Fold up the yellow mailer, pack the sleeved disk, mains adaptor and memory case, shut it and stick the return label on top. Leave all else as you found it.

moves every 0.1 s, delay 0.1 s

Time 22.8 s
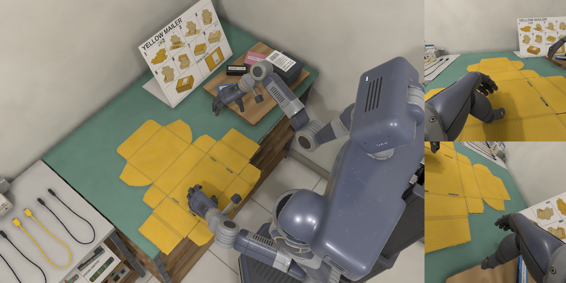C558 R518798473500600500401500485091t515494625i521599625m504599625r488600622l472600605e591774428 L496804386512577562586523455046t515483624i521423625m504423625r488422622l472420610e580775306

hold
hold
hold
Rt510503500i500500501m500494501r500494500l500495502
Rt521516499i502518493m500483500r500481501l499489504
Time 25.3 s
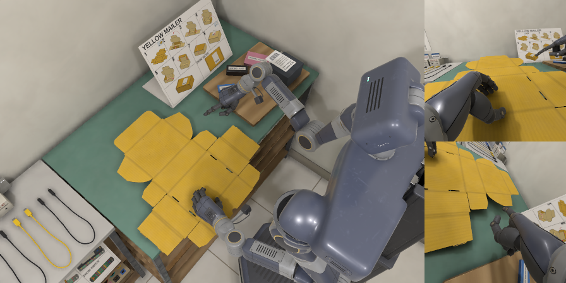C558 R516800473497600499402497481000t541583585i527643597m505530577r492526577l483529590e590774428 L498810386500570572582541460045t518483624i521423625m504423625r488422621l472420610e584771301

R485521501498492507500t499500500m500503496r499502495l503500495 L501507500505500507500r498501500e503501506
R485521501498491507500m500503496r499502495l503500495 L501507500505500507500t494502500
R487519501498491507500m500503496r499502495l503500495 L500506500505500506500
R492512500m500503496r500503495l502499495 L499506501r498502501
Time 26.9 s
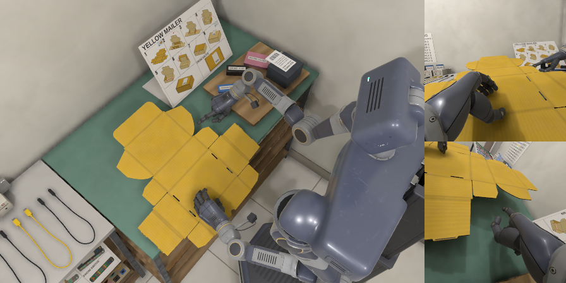C558 R507813474484598494408482464000t539583586i527643597m505540564r490538558l482529568e587771432 L499810385491560579575556465046t517484624i521423625m504423625r487422622l472420610e587771305

R493501492500498500500l500502496 Lt490502500
R482502479500494499500l500502496
R475503469501491499500l500502496 Lt489502499
R473503466501491499500l500502496
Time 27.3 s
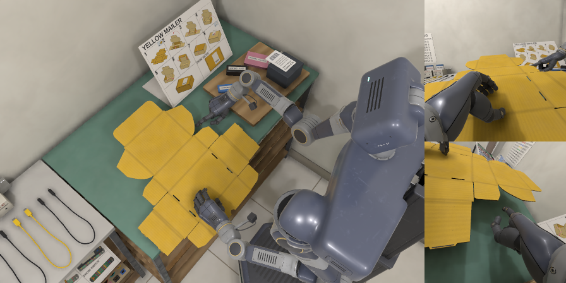C558 R503813469484599493410483460000t539583586i527643597m505540564r490538558l481531563e585770432 L499810385491560579575556466046t516484625i521423625m504423625r487422621l472420610e587771304

R477503472501491500500l500503497 L498507501498500498500
R483502482503490502500l500503497 L498506502496500495500
R490501492505490504500l500503497 L497506502493500493500
R496501497505490505500l499503497 L497507502492500491500
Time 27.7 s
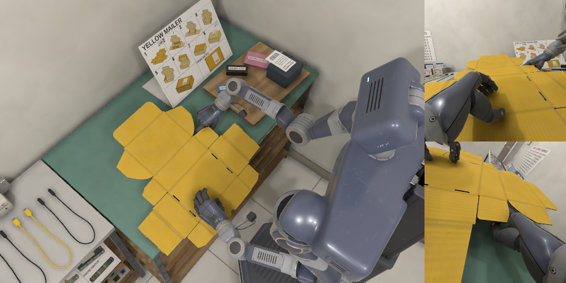C558 R494814458485599494416484447000t539583586i526643597m505540564r490538558l480534558e580768431 L499810385493562578577553464046t515484625i521423625m504423625r487422621l472420610e586770303

R499501500505490506500l499503497 L497507502492501490500
R499501500506489507500i503501499 L497508503492501489500
R498499500505489508500i504502498 L497509503491501489500r498501502
R498499500503488509500i505503497 L497510503491501489500t495499499
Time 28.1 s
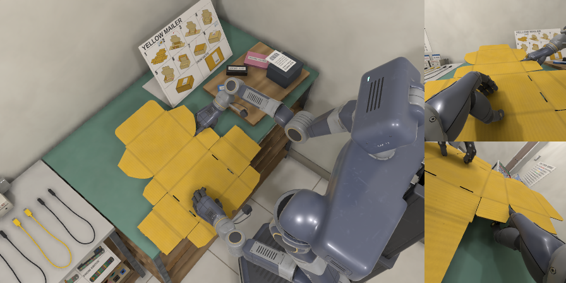C558 R492814459477597498427481435000t539583586i526643598m505540564r490538558l479538555e579767432 L498810386501571571583539460048t511486624i521423625m504423625r489423620l472420610e582771297

R498498499502487509500i505503496 L498512502492500489500t503495500i500501500r498504502l500506500
R498497498501486507500i505503495 L499514501494500489500t507490500i500503500m500501500
R499494496500485505500i505504493r500499501 L500515500495501491500t508491500i500504500m500502500r498495502l500499500
R501490493499485502500 Lt504501500i500499500m500500501r498494502l500496500
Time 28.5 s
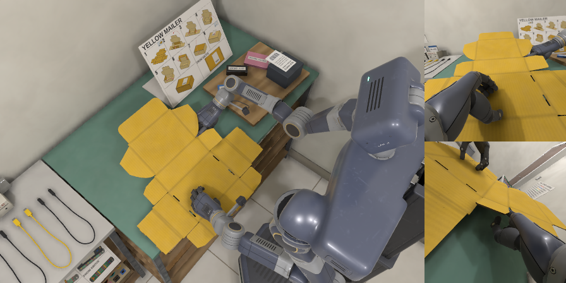C558 R491814459466594495442475423000t539583586i527644597m505540564r490538558l479538554e577764436 L497809387508577564586527457044t511483624i521424625m504423625r490428619l473424609e579773300

R505486490500488497500i503505493 Lr498493502l499495500
R508484487502491491500i501505493 Lm500499500r497493503l498496500
R511484485504494487500i500505493 Lr496493504l497496499
R512485485505496484500i499505493r500501500 Lr495493504
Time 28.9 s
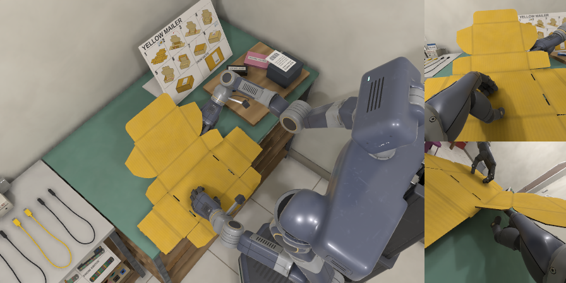C558 R493809456471595489454477414000t539583586i528645595m505540564r490537559l479538554e574760438 L497809386509578562587525457045t515483624i521423625m504423626r491426619l475421609e579773301

R513486484506498483500 Lr495492504l496497500
R514486484508500484500i502504493 Lr494491504
R517488484510500486500i505504493 Lr494491504l500502500
R517490483512500489500t498499500i509504493 Lr494490504
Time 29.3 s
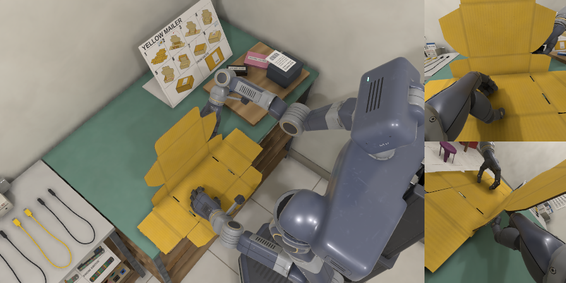C558 R499803450495600499452496412000t539583586i524648591m505540564r490538559l479538554e574761436 L497810386510578562587524456045t515483624i521423625m504423625r490425620l471417609e579773301

R517493483513502491500t497499500i512503493 Lr493490504
R518499482513503491500t500500501i514502494 Lt499502501r493489503l501501500
R518505482512502492500i514500497 Lt499503501r492489503
R517510485509501494500t502500500i510501497
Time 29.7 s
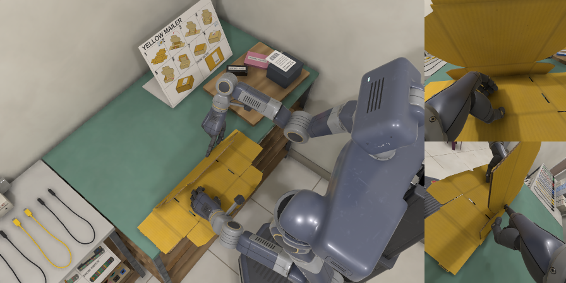C558 R507800444510598517450520416000t537583586i530649589m505540564r490538559l479538554e578767431 L498810386511578562587523456044t516482624i521423625m504423625r488422622l472420609e579774301

R512510489506501496500t501500499i502501497 Lt496504500
R507507494i496500500 Lt496505500r494494501
Ri493493510 Lt496505500
Ri493489515 Lt496505500i501499500r495495501
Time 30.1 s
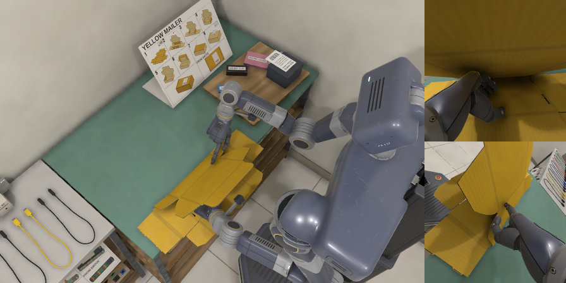C558 R513802441515596524447529420000t539583586i529652585m505540564r490538559l479538554e582770428 L497809386510578562587523456044t517482624i521423625m504423625r486420623l473420609e579774301

R499505498 Lt495506501
Ri498488515 Lt495507501r496496501
Ri502488515
Ri505487515 Lt494508500r496497500
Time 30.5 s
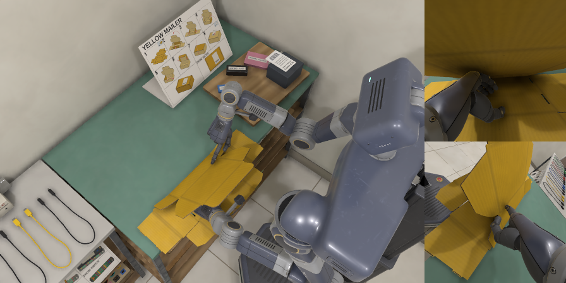C558 R513802439513596523449527418000t539583586i524649589m505540564r490538559l479538554e582770428 L498809386511578562587523456043t517481624i521422625m504423625r486420623l473420609e579774301

Ri508487515 Lt494509500
Ri510486515 Lt493509500r497498500
Ri510486515 Lt493510501i499500501
Lr497499500
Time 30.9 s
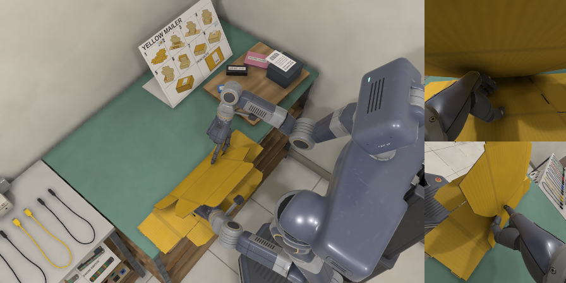C558 R512801439513597522448526418000t539583586i527648591m505540564r490538559l479538554e582770428 L497810386511577562587523456044t517481624i522422625m504423625r486420622l473420609e579774301

Lt492510500r498499500
Ri505486514 Lt492511500i500501500r498500500
Ri503487514 Lt491511500
Ri501487514 Lt490511500r498501501
Ri499487514
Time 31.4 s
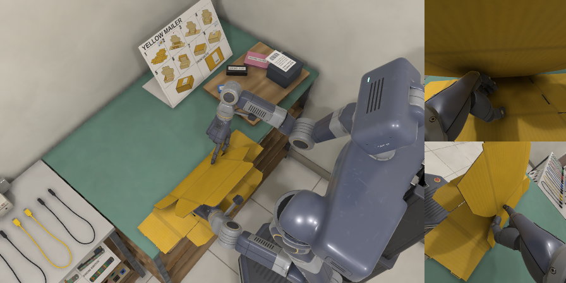C558 R512801439513597522447526419000t539583586i529648591m505540564r490538559l479538554e582770428 L497810386512577562587522456044t517482624i521423626m504423625r487420621l473420609e578774301

R500504503i498487514 Lt489512499i500501499r498502501
R495497508505497497500i497487514 Lr499502501
R488493512504496497500i497487514
R483491514502494499500i500490510 Lt488512499i500499500r499502501
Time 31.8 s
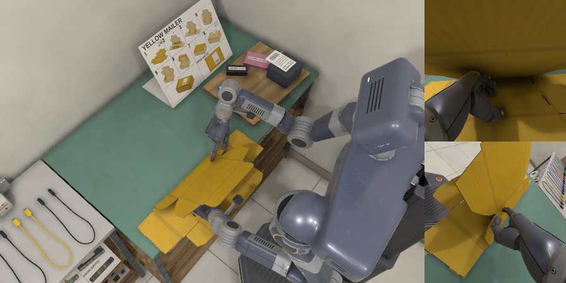C558 R510800441514596524450528418000t539583586i525639602m505540564r490538559l479538554e581769428 L497810387511577562587522456045t517484624i521424625m504423625r487421622l473420609e578774302

R479491515500492500500i502499502
R478494516498490501500i504507493 Lt487510499
R478498515496490502500i505513486
R480501514495492503500i505512486 Lt486510499
